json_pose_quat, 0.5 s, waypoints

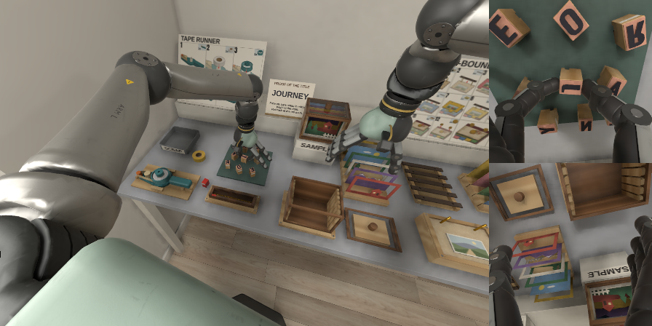R 550 -104 259, 0 0 -100, 0 100 0, 126, tips 0 -75 145, 23 74 147, 0 74 147, -23 74 147. L 632 258 39, -1 3 -100, 2 100 3, 19, tips 0 19 145, 23 -101 130, 0 -18 146, -23 -102 130. Base. Camera 128 33 615, 61 27 -75, 41 -91 0
{"right": {"position": [0.550, -0.104, 0.259], "rotation": [0.001, 0.000, -1.000, 0.000], "gripper": 0.126, "thumb": [0.000, -0.075, 0.145], "index": [0.023, 0.074, 0.147], "middle": [0.000, 0.074, 0.147], "ring": [-0.023, 0.074, 0.147]}, "left": {"position": [0.632, 0.258, 0.039], "rotation": [0.003, -0.010, -1.000, -0.015], "gripper": 0.019, "thumb": [0.000, 0.019, 0.145], "index": [0.023, -0.101, 0.130], "middle": [0.000, -0.018, 0.146], "ring": [-0.023, -0.102, 0.130]}, "base": [0.000, 0.000, 0.000]}

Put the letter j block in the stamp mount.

{"right": {"position": [0.550, -0.104, 0.258]}, "left": {"position": [0.614, 0.248, 0.090], "rotation": [0.002, -0.081, -0.997, -0.015], "gripper": 0.002, "thumb": [0.000, -0.001, 0.136], "index": [0.023, -0.089, 0.140], "middle": [0.000, 0.013, 0.131], "ring": [-0.023, -0.090, 0.139]}}
